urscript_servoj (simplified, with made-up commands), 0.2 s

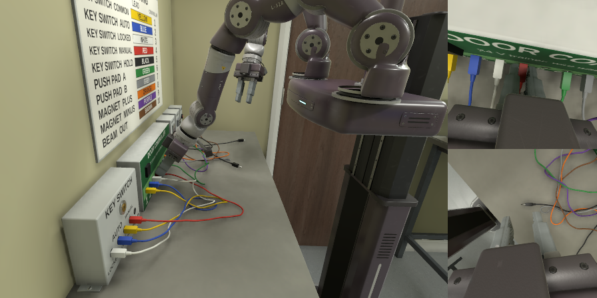R joints 22 11 15 148 -101 -23 21, 278 -189 259, 18 34 -92, 86 -50 -2, 31. L joints -27 51 46 64 52 -19 -28, 536 7 62, 56 1 -83, 0 -100 -1, 13. Torso joints 882. Base. Camera 364 727 419, -2 -93 -36, -100 1 4
right: servoj([0.3921, 0.1876, 0.2566, 2.5803, -1.7707, -0.4015, 0.3622])
right: rq_move(171)
left: servoj([-0.4753, 0.8849, 0.8087, 1.1183, 0.9138, -0.3337, -0.4894])
left: rq_move(219)
set_torso([0.882])
set_base([0.000, 0.000, 0.0000])

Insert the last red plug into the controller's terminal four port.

right: servoj([0.3928, 0.1870, 0.2571, 2.5807, -1.7704, -0.4016, 0.3612])
left: servoj([-0.4833, 0.8766, 0.8306, 1.1105, 0.8989, -0.3587, -0.4617])
left: rq_move(185)
set_base([0.001, 0.000, 0.0002])
